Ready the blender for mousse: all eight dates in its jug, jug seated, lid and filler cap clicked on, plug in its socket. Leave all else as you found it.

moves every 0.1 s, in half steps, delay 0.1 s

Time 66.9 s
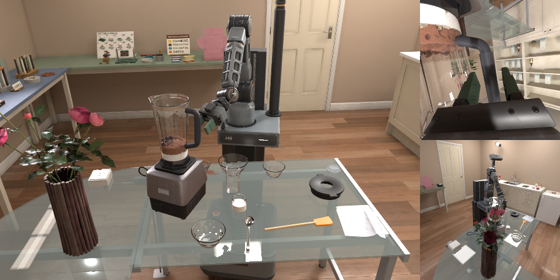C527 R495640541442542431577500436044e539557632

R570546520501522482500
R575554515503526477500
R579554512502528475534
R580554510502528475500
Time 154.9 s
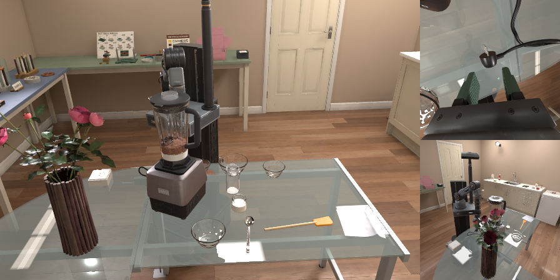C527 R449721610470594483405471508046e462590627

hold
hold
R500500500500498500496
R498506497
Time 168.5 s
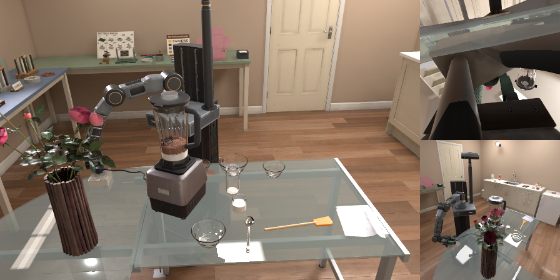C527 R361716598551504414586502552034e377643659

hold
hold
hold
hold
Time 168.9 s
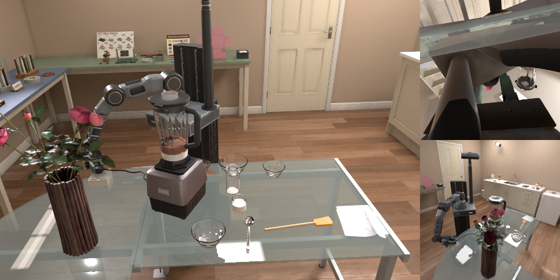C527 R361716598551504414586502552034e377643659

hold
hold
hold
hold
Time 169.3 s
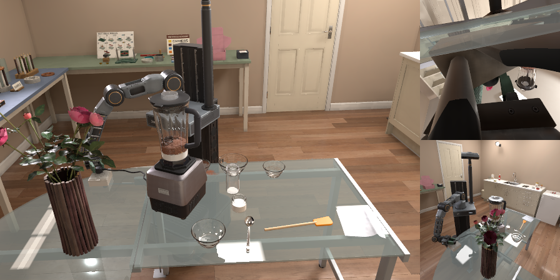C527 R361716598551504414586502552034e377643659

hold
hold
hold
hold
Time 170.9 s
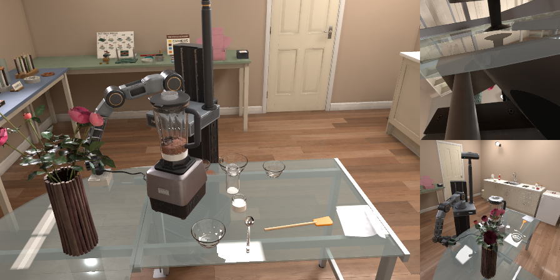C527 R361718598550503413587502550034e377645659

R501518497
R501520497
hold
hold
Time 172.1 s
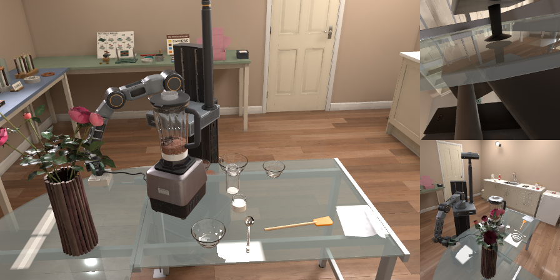C527 R361720598549503413587502549034e377647659

hold
hold
hold
hold
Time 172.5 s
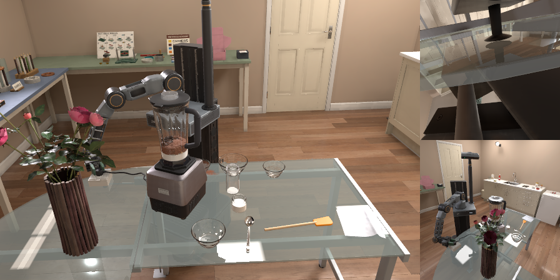C527 R361720598549503413587502549034e377647659

R500508500
R499506498
R499504498
R501500497
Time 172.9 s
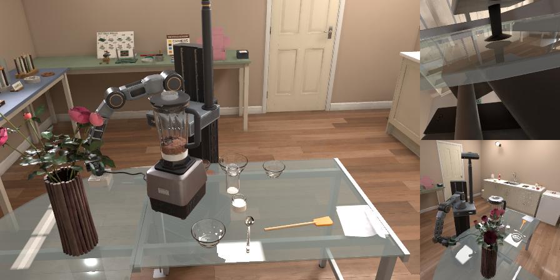C527 R361720598549503413587502549034e377647660

hold
R500498500
hold
hold
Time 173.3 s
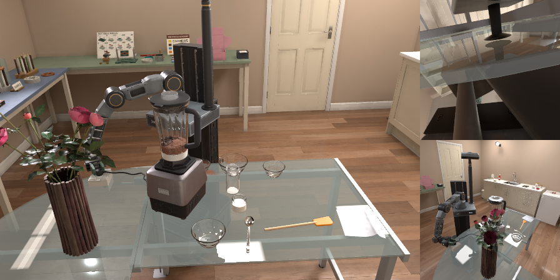C527 R361720598549504413587502549034e377646659

hold
R500498500500498500513
hold
hold
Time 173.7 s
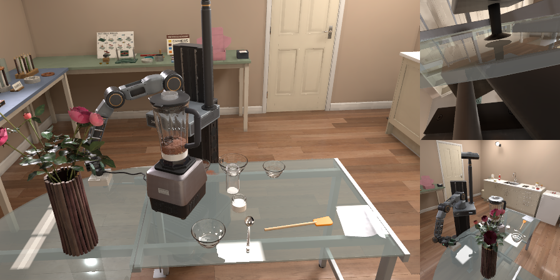C527 R361720598549504413587502549034e377646659

hold
R502500499500498500500
hold
hold
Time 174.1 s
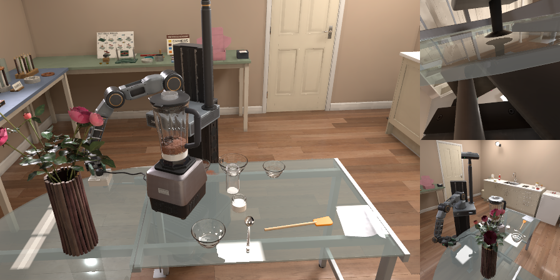C527 R361719598550504414586502550047e377645659

hold
hold
R496498505
R493492511
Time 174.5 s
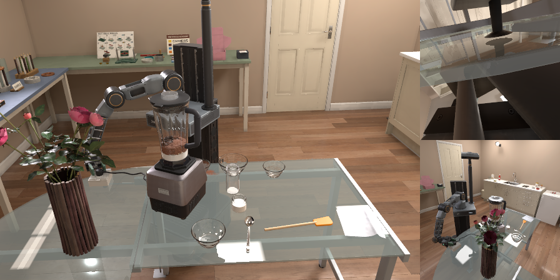C527 R361719598550504414586502550047e377646659

R489480521
R484466528
R479448536
R478434537
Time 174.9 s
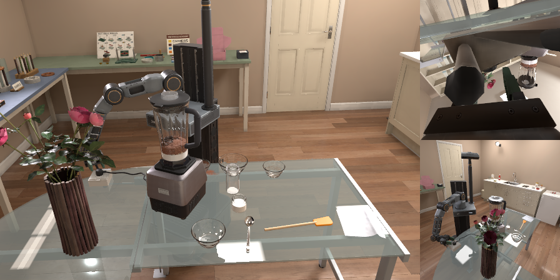C527 R358713604550504414587502550047e375639663

R479426536
R483432531
R487448522
R492466514
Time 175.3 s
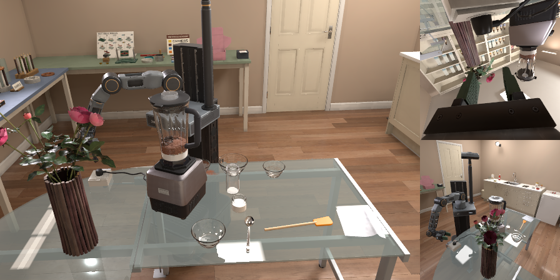C527 R354700610550505413587502550047e374629667

R497484507
hold
hold
hold
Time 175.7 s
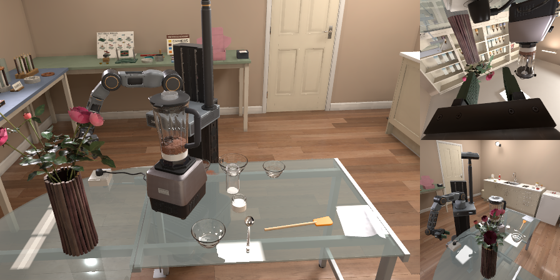C527 R354697611550505414586502550047e374625668

hold
hold
hold
hold
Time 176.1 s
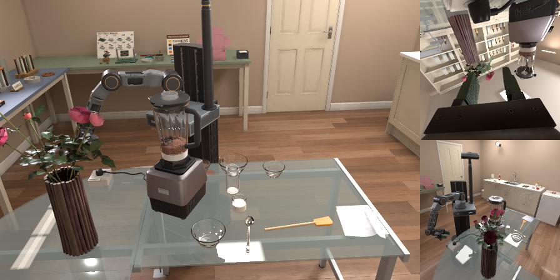C527 R354697611550504414586502550047e374625668

hold
hold
hold
hold
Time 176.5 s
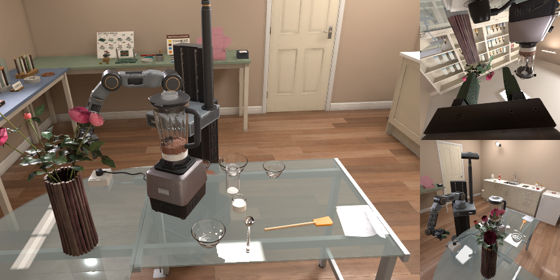C527 R354697611550504414586502550047e374625668

hold
hold
hold
hold
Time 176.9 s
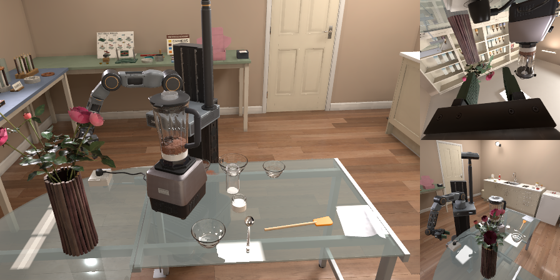C527 R354697611550504414586502550047e374625668

hold
hold
hold
hold
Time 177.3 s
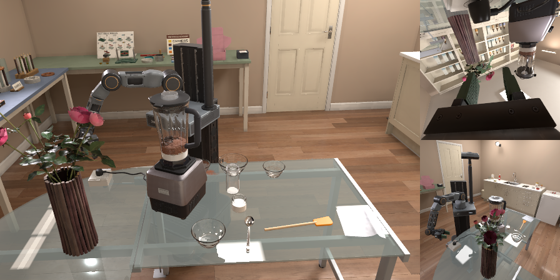C527 R354697611550504414586502550047e374625668

hold
hold
hold
hold
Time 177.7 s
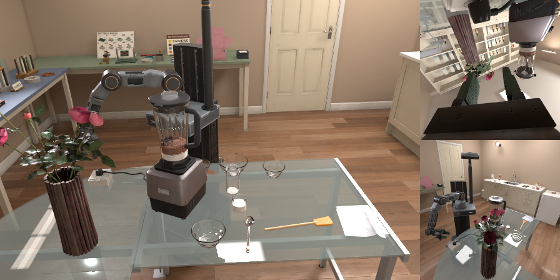C527 R354697611550504414586502550047e374625668

hold
hold
hold
hold
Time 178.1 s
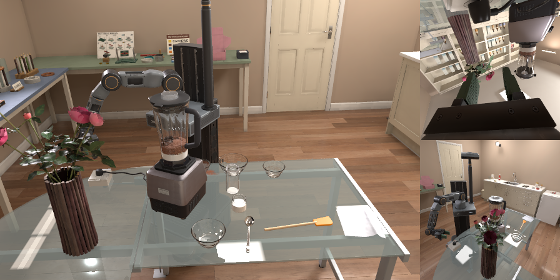C527 R354697611550504414586502550047e374625668

hold
hold
hold
hold
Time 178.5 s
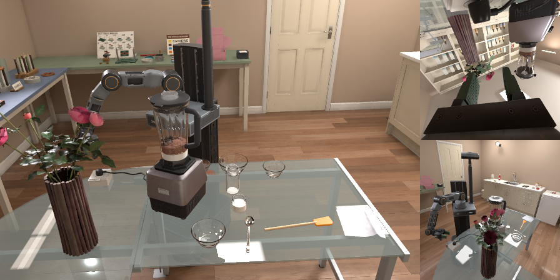C527 R354697611550504414586502550047e374625668

hold
hold
hold
hold
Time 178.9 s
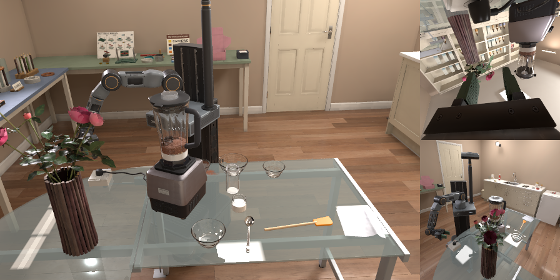C527 R354697611550504414586502550047e374625668

hold
hold
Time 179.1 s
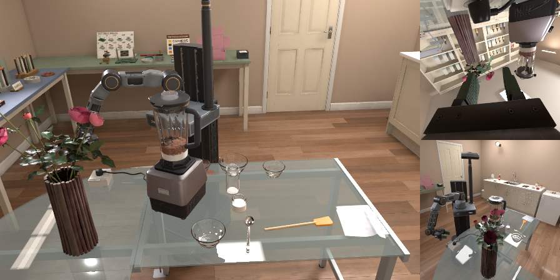C527 R354697611550504414586502550047e374625668

hold
hold
hold
hold
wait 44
done
